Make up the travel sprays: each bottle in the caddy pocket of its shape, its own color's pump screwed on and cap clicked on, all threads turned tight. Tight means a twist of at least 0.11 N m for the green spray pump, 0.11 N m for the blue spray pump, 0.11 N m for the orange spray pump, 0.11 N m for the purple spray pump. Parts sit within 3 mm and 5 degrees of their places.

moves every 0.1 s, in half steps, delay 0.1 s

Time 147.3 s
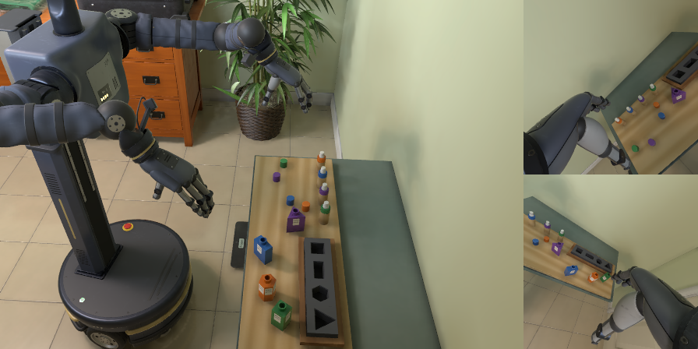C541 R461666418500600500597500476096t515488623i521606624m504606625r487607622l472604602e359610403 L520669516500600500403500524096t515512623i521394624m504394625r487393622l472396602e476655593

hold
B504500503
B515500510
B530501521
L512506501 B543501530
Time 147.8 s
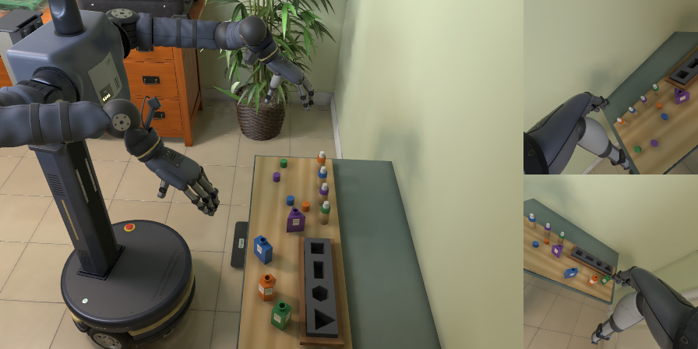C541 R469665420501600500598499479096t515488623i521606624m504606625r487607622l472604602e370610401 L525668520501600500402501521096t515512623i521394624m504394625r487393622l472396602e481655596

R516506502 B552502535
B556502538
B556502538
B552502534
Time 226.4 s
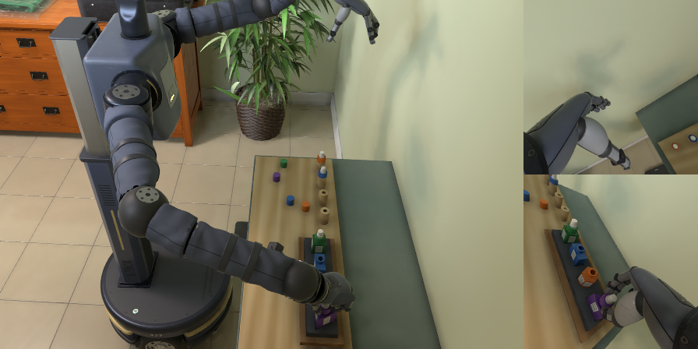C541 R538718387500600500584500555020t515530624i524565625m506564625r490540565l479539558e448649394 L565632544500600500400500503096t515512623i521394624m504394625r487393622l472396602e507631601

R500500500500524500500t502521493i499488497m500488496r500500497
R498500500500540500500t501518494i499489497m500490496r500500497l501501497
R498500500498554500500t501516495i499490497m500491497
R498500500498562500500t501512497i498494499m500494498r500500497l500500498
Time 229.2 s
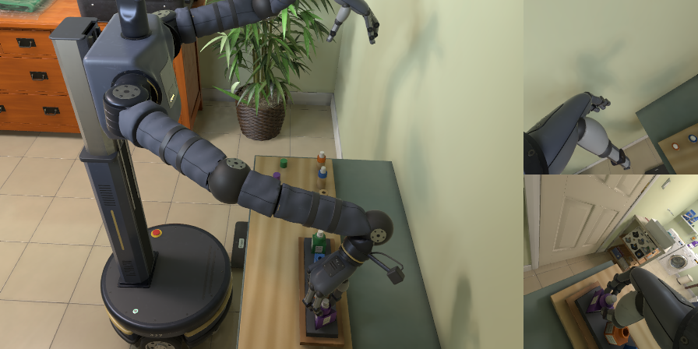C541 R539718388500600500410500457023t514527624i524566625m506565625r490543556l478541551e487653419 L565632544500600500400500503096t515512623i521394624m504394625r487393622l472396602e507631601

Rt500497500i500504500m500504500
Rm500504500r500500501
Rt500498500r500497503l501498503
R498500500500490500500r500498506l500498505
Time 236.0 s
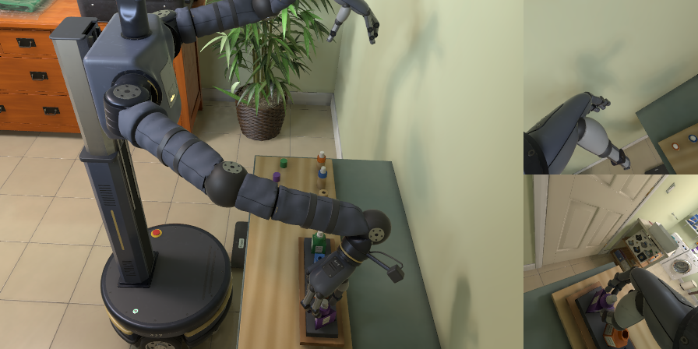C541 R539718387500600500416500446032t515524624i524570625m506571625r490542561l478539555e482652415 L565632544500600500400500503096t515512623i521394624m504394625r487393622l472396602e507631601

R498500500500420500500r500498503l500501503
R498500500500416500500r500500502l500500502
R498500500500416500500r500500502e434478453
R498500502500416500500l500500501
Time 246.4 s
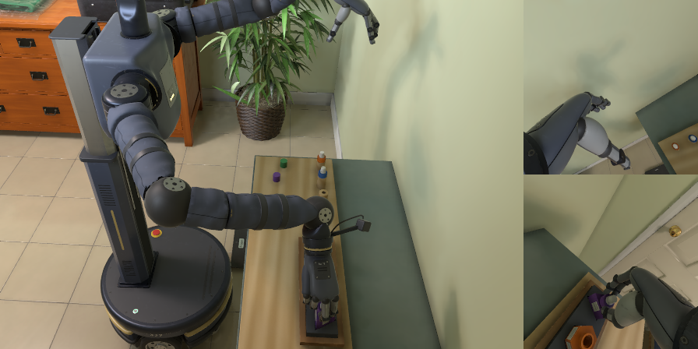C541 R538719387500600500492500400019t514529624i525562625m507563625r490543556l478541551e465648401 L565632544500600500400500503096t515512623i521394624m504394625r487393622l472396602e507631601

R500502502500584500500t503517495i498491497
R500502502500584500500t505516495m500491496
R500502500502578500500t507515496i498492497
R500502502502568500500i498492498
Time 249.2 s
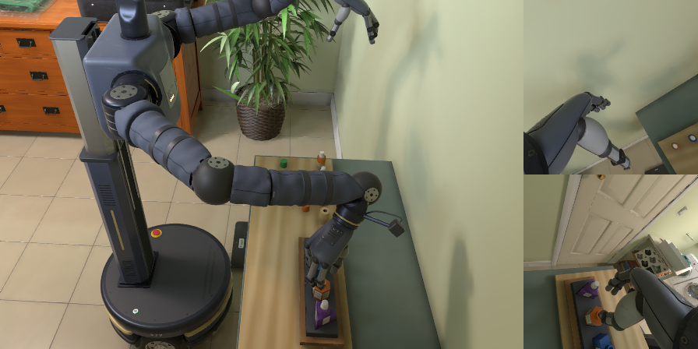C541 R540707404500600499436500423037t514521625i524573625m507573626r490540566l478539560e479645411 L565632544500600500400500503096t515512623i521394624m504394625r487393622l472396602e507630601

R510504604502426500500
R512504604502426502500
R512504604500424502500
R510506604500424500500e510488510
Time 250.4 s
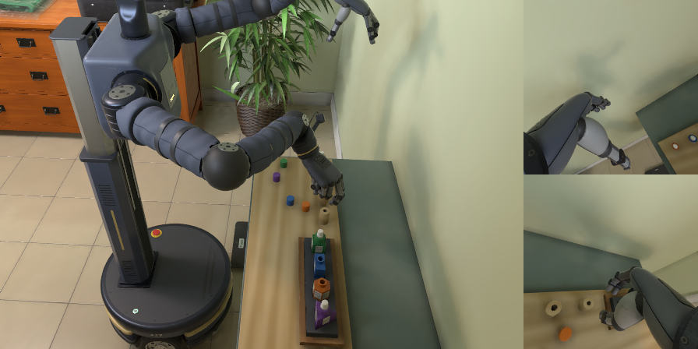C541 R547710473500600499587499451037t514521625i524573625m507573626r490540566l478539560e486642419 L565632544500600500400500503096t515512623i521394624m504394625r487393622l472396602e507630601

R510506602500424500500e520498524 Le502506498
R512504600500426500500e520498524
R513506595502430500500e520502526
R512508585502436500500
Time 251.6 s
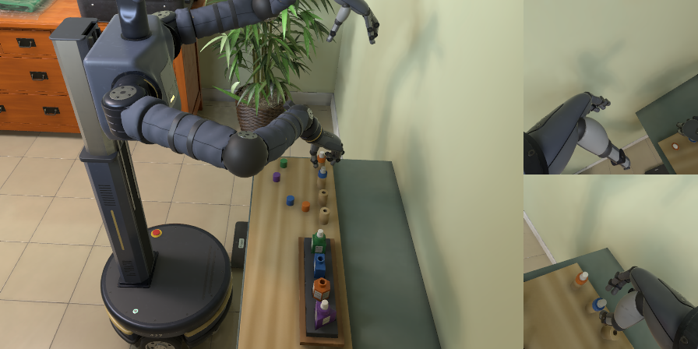C541 R551714508501600500593499537037t515521625i524573625m507573626r490540566l478539560e494644429 L565632544500600500400500503096t515512623i521394624m504394625r487393622l472396602e507631600

R502534498498502502500
R502536498t500505500i500496500m500495500
R500530500t500506500i500495500m500494500
R498522500t500506500i500495500m500494500e503506505
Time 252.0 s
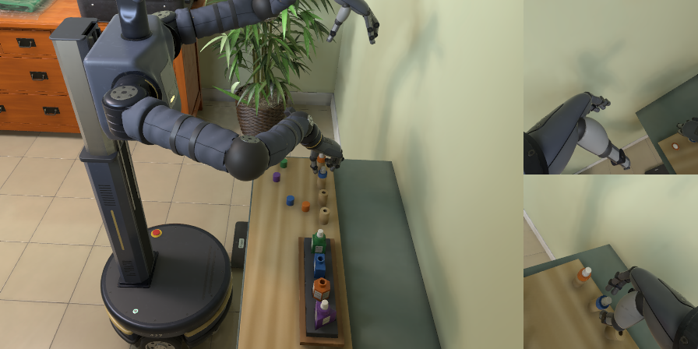C541 R551722508499600499593501536033t515523625i524571625m507571626r490540566l478539560e495648430 L565632544500600500400500503096t515512623i521394624m504394625r487393622l472396602e507631600

R500512500t500505500i500495500m500494500
R500506500t500501500i500499500m500499500
Rt501509498i499496499m500495498r500500499l500500499
Rt502517495i499493498m499492497r500500497l501500497
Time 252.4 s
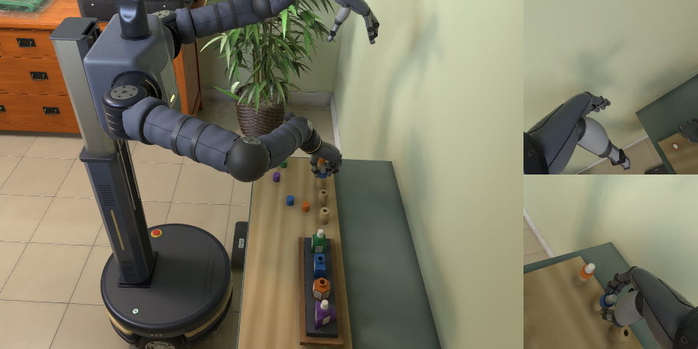C541 R551724508500600500593501536024t515527625i524567625m507566626r490540566l478539560e495648431 L565632544500600500400500503096t515512623i521394624m504394625r487393622l472396602e507631600

Rt501514496m499493497
Rt501513496i499493498m500493497r500500497l501501497
R500498500r500500497l501500498
R500484500t501512497l500500498
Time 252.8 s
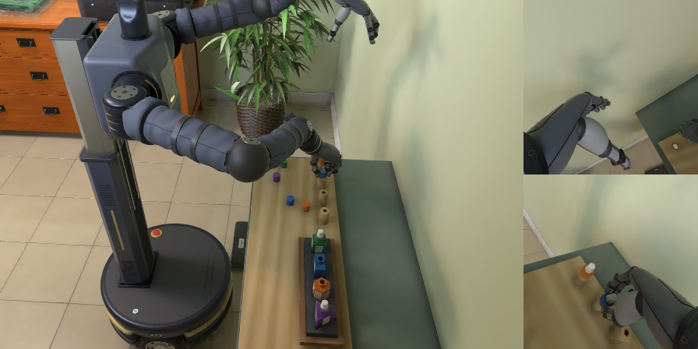C541 R551724508499600500593501536020t515530624i524566625m506564625r490540563l479540556e495648431 L565632544500600500400500503096t515512623i521394624m504394625r487393622l472396602e507631600

R500466498r500500497l500500498
R498444492500496500500
R496430480500488500500t501512496m499495498r500501497l500501498
R492440446500470500500
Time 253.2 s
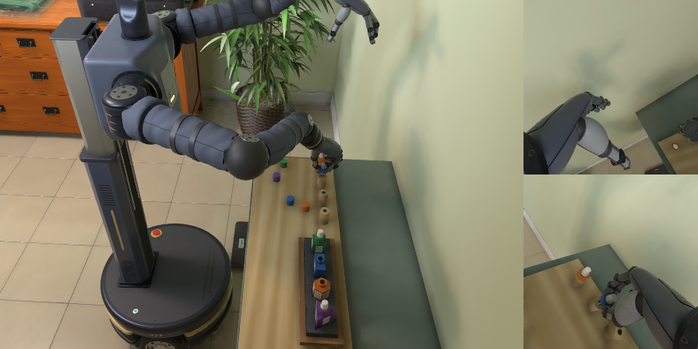C541 R551715506500600499592501538020t515530624i524565625m507564625r490540560l479540554e492642427 L565632544500600500400500503096t515512623i521394624m504394625r487393622l472396602e507631600

R488462417500454500500e441470429
R488476406500450500500t501514496m500494498r500501498l500501498
R488480408500452500500t501517495i499492498m500492497
R489480412500452502500
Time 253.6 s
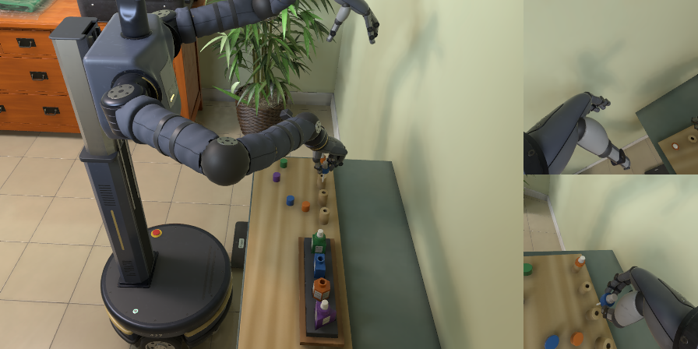C541 R549707489500600499575500566020t515530624i524565625m506564625r490541557l478541552e480639412 L565632543500600500400500503096t515512623i521394624m504394625r487393622l472396602e507631601

R489480412500452502500t502518495i499491498m500491497r500501499e452536457
R486480409500450500500t502517495
R485480403500446500500t502516495r499502499
R487476403500444500500t501514496i499492498m500492497
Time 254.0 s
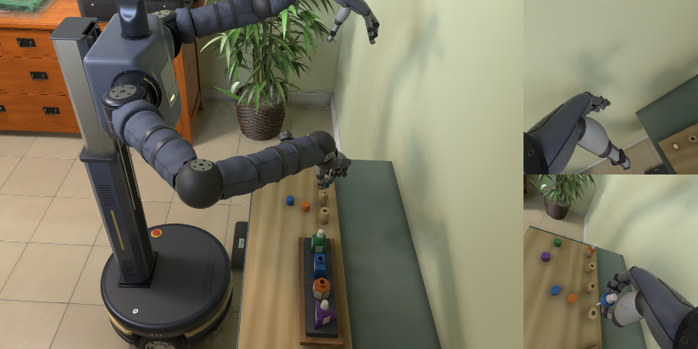C541 R546702469500600500547500589019t514531624i524565625m506564625r490542556l478542551e470645404 L565632544500600500400500503096t515512623i521394624m504394625r487393622l472396602e507631600

R487476403500444500500t501512497i499493498m500493498
R487478403498444500500t501511497i499494498m500494498e502500502
R487480403498446502500t501510497m500495498e512494510
R487480403498446502500i499495499e520492516
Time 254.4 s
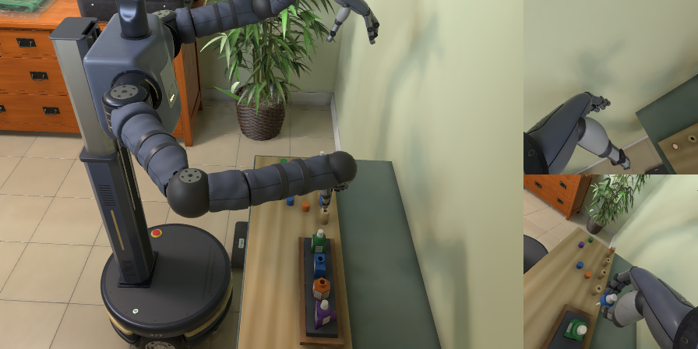C541 R543697447501600500506500600020t514530624i524565625m506564625r490543556l478542551e470646404 L565632544500600500400500503096t515512623i521394624m504394625r487393622l472396602e507631601

R486482401498444500500t501509497i499496499e529490520
R489500410498448500500t501510498e532494524
R490530428496460501500t501511497i499495498e529504522
R492550453497474503500t502513497i499494498m500494498
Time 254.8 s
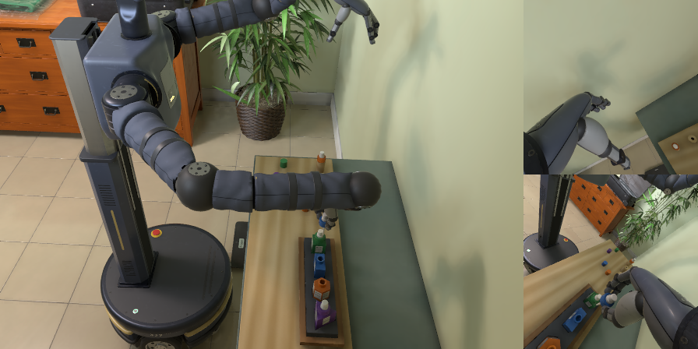C541 R541696426501600501469499595020t514529624i524565625m506564625r490543556l478542551e475645408 L565632544500600500400500503096t515512623i521394624m504394625r487393622l472396602e507631600

R498546480497486503500
R501530496
R500512500
hold
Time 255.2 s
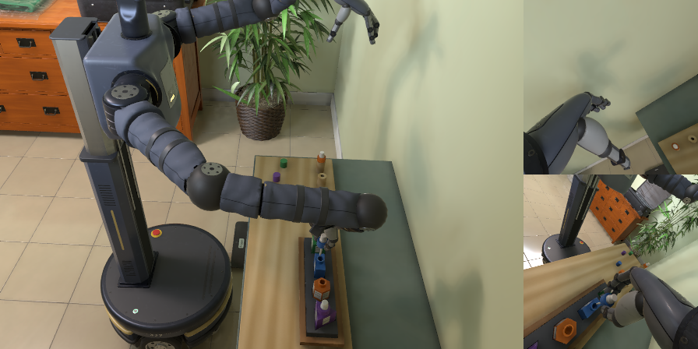C541 R540704422500600500460500592020t515530624i524565625m506564625r490543556l478542551e477648410 L565632544500600500400500503096t515512623i521394624m504394625r487393622l472396602e507631600

hold
hold
R502506502500500498500
R502512502499500496500t501511497m500495498
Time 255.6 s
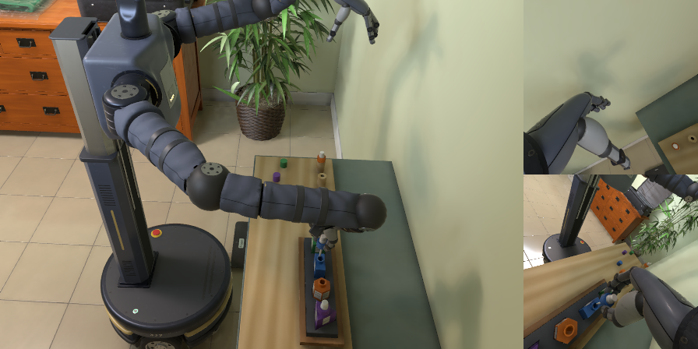C541 R540704422500600500460500592020t515530624i524565625m506564625r490543556l478542551e477648410 L565632544500600500400500503096t515512623i521394624m504394625r487393622l472396602e507631600

R500518500
R500522500
R500530502
R500536502500500498500
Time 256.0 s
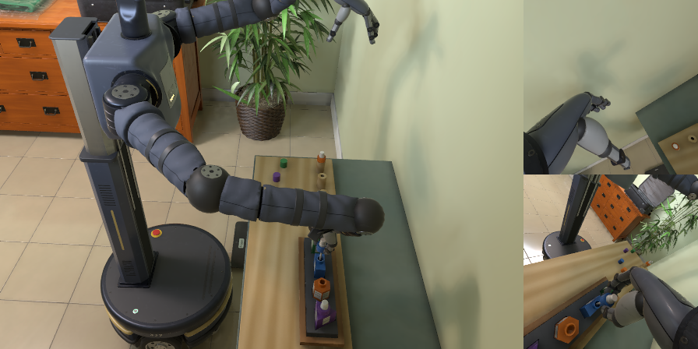C541 R540709422501600499460501592020t514530624i524565625m507564625r490543556l478542551e477651410 L565632544500600500400500503096t515512623i521394624m504394625r487393622l472396602e507631600

R500534500
R500526498
R500520500
R500514500
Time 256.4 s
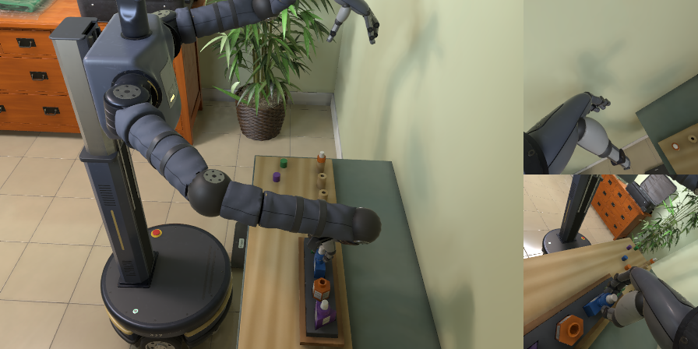C541 R540716422502600499460502592020t514530624i524565625m507564625r490543556l478542551e478653410 L565632544500600500400500503096t515512623i521394624m504394625r487393622l472396602e507631600

R500512500
R500510500
hold
R498502500500504500500
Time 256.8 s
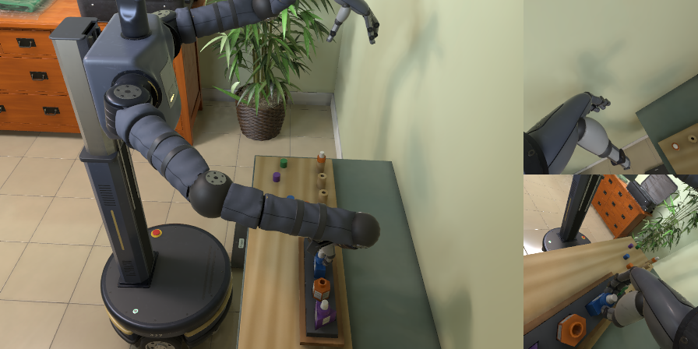C541 R540718422502600499460502592020t514530624i524565625m507564625r490543556l478542551e478654411 L565632544500600500400500503096t515512623i521394624m504394625r487393622l472396602e507631600

R498504500500518500500e487496487
R500502500500536500500t502512497
R500502500500560500500
R498504498502580500500t503513496e426492451
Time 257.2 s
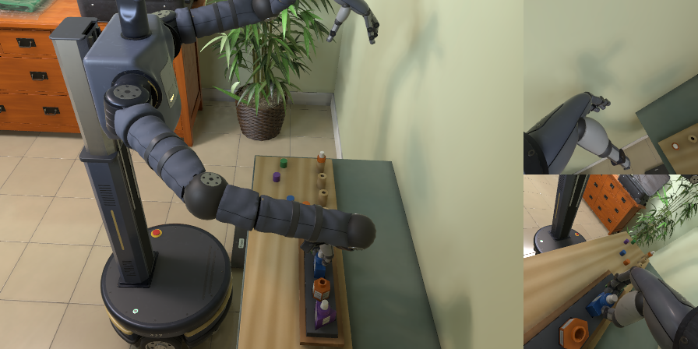C541 R540718422502600498479502598020t514530624i524565624m507564625r490543556l478542551e471654405 L565632544500600500400500503096t515512623i521394624m504394625r487393622l472396602e507631600

R498502498502588498500
R498502498500590500500
R498502500500590500500t503514496i499494499m499493498
R498504500502588498500t503515496i499493499
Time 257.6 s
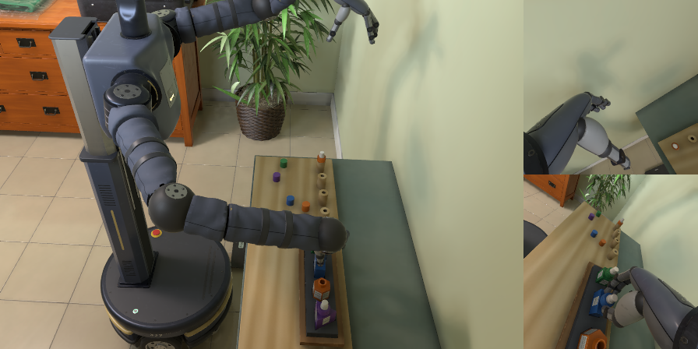C541 R540718422500600497544502590020t514530624i524565625m507565625r490543556l478542551e455651396 L565632544500600500400500503096t515512623i521394624m504394625r487393622l472396602e507631601

R498504500502580498500i499492498
R498504500500574500500e464482487
R498504500500570500500t502513496i498493498m500494498
R498504500500566500500t502512496i498494498
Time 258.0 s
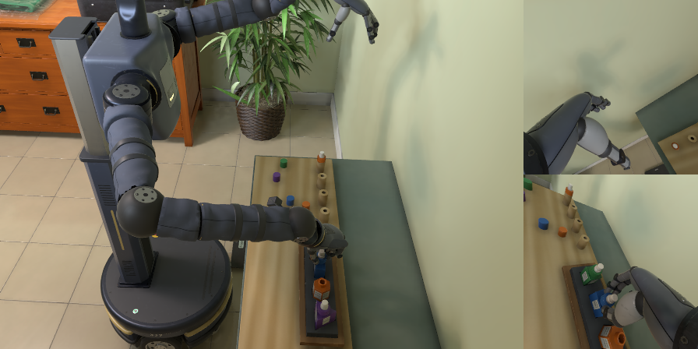C541 R540718422500600498587501550019t514530624i524565625m506564625r490543556l478542551e445648393 L565632544500600500400500503096t515512623i521394624m504394625r487393622l472396602e507631601

R498504500500564500500t503511497i499495499m500495499
R498504500500566500500
R498504500500568500500t503513496i499494498m500494498
R498504502500572500500t502513497i499493498
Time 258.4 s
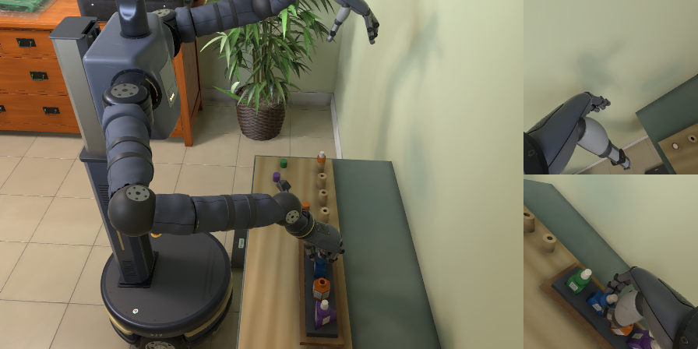C541 R540718422499600498600501503020t515530624i524565625m506564625r490543556l478542551e445648393 L565632544500600500400500503096t515512623i521394624m504394625r487393622l472396602e507631601

R500504502500582500500t502512497
R500504502500588500500
R500502500498590500500e564506523
R500504500498590502500
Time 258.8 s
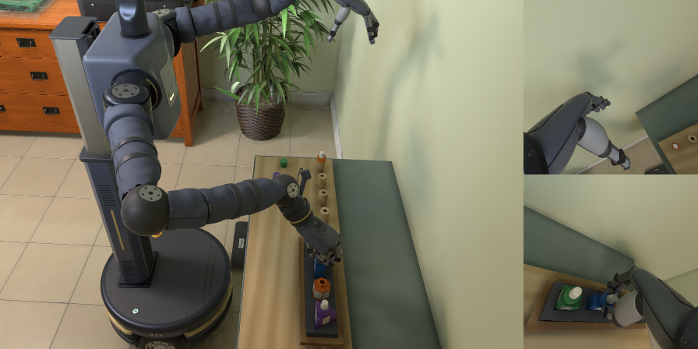C541 R540718422499600500583501444020t514530624i524565625m506564625r490543556l478542551e454649396 L565632544500600500400500503096t515512623i521394624m504394625r487393622l472396602e507631601

R500504500500590502500
R500504500500590502500e574506539
R500504500498590502500
R500502500498590502500t503511497i498494499m500495499
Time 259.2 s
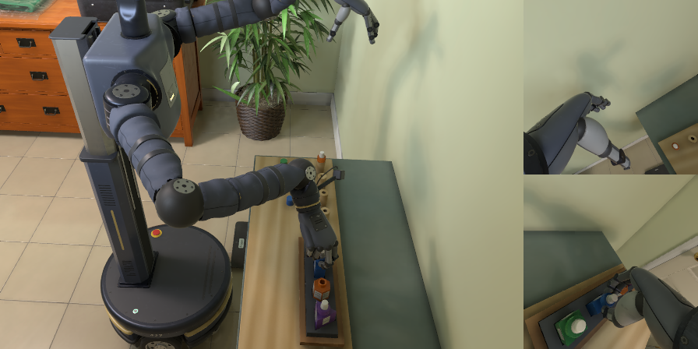C541 R540719423499600501530501404020t514530624i524565625m506564625r490543556l478542551e469651404 L565632544500600500400500503096t515512623i521394624m504394625r487393622l472396602e507631600

R500502500500590502500e559514544
R500504500500590502500
R500504500498590500500t502511497i499495498m500496498
R500504500498586502500t502510497e544504542
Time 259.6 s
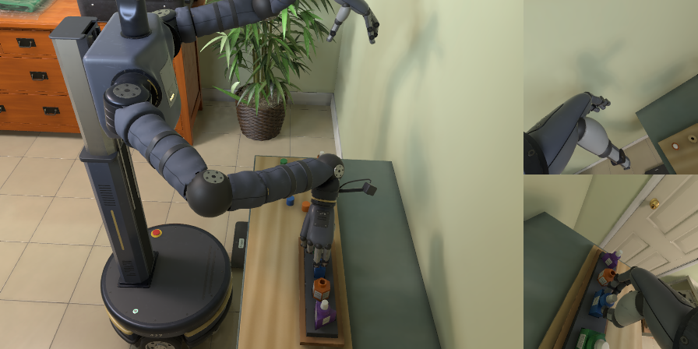C541 R540719423500600502463501407020t515530624i523565625m506564625r490543556l478542551e480655413 L565632544500600500400500503096t515512623i521394624m504394625r487393622l472396602e507631601

R500504500500572502500m500497499e538488535
R500502500500554500500t501507499i500497500m500498500e521486522
R500502500500532500500t500502500i500499500m500499500
R500502500500516500500t500499500i500501500m500501500e508490508
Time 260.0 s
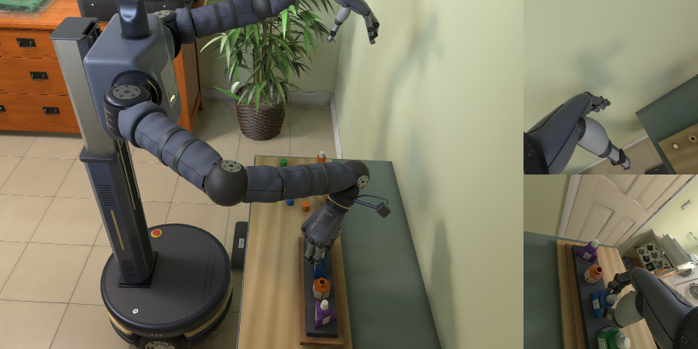C541 R540719423500600501424501435021t514529624i524565625m506564625r490543556l478542551e486653418 L565632544500600500400500503096t515512623i521394624m504394625r487393622l472396602e507631600

Rt501498500i500502500m500502500
Rt501497500i500504500m500503500
Rt500496500i500504500m500504500
Ri500502500m500504500r500499501l500500501
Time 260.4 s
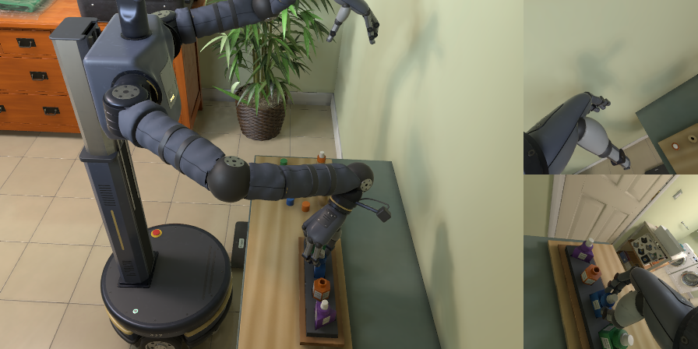C541 R540719423500600501421501438025t515527624i524568625m506566625r490543556l478542551e486651419 L565632544500600500400500503096t515512623i521394624m504394625r487393622l472396602e507631600

Rr500498504l500499504
R500498500500496502500t500499500r500499503l500499503
R500496500500482502500i500501500r500499506l501498505
R500492500498466500500l500500503
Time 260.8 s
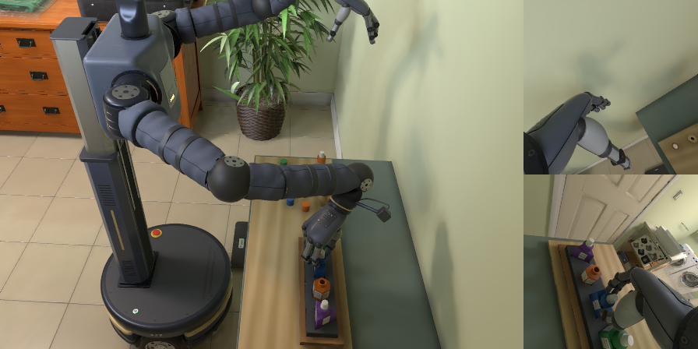C541 R540719423499600501423500436031t514524624i524570625m506570625r490542559l478541554e486651419 L565632544500600500400500503096t515512623i521394624m504394625r487393622l472396602e507631600

R498494498498444498500r500500504l500500503
R498498500500426498500t501499500r500500502l501500502
R498500500500418500500r500500502l501500501e466478465
R500500500500416500500l501500501
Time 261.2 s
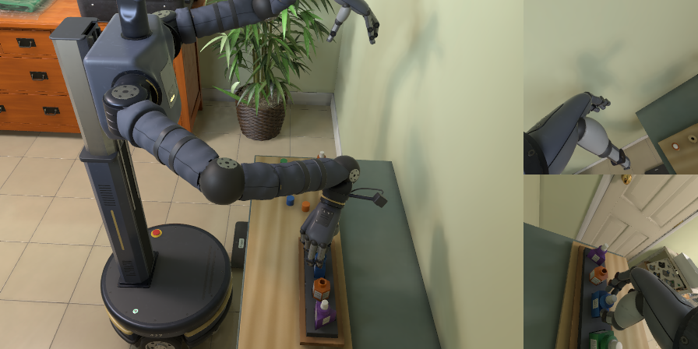C541 R540718423500600500461500408032t515523624i524571625m506570625r490541564l478540558e480648412 L565632544500600500400500503096t515512623i521394624m504394625r487393622l472396602e507631600

R500498500500418500500l500500501
R498500500500418500500r500499501
R498500500502418500500l500499501e442492459
R500500498502418500500
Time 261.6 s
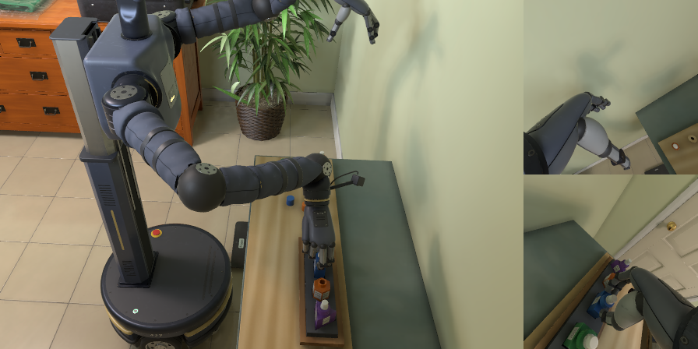C541 R540718423499600500524500403033t515523624i524571625m506570625r490541565l478540559e469645403 L565632544500600500400500503096t515512623i521394624m504394625r487393622l472396602e507631600

R500500498500416498500
R498500500500416498500l501500500
R500498500502418500500e434496471 Le500500498
R500500498502418500500
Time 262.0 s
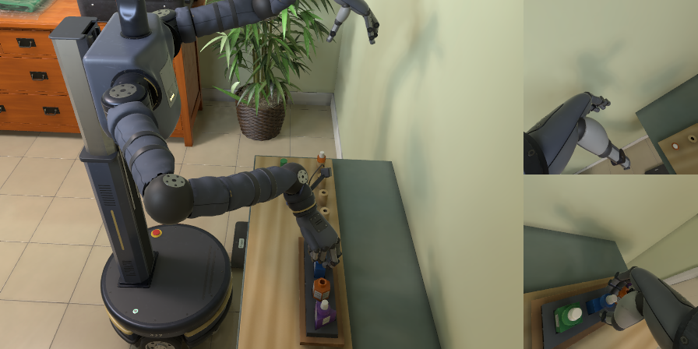C541 R540718423499600500577500436033t515523624i524571625m506570625r490540566l478539559e454645396 L565632544500600500400500503096t515512623i521394624m504394625r487393622l472396602e507631601

R500500498502418500500
R500500498502422500500
R500498498502430500500
R502500498500436500500
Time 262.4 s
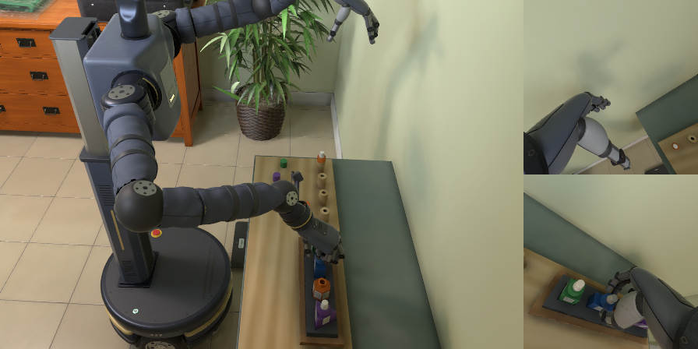C541 R540718423499600500599501485033t515523624i524571625m506570625r490540566l479539559e446646393 L565632544500600500400500503096t515512623i521394624m504394625r487393622l472396602e507631600

R502500498500438498500
R500500498500440498500
R500500498500440500500
R502500500500436500500
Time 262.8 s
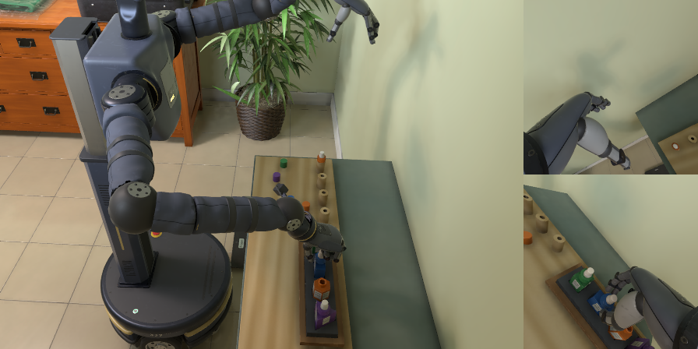C541 R540718422499600500593501537033t515523624i524571625m506570625r490540566l479539559e446646393 L565632544500600500400500503096t515512623i521394624m504394625r487393622l472396602e507631600

R502500502500428500500e531520510 Le500502500
R500500502502422500500
R498500502502418500500
R500498502500416500500
